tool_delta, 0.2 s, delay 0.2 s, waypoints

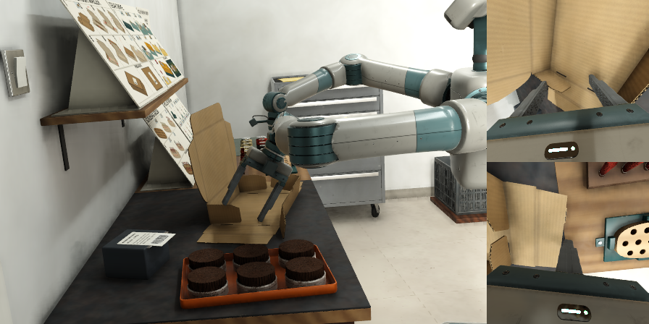R 94 493 1873, 1 100 0, 26 0 96, 0. L -37 473 1453, -54 84 -8, 83 54 13, 102. Base. Camera 519, -2 23 97, 100 8 0

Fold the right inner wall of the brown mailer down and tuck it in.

R501499517500500500500 L500508516495500501501 B500500500
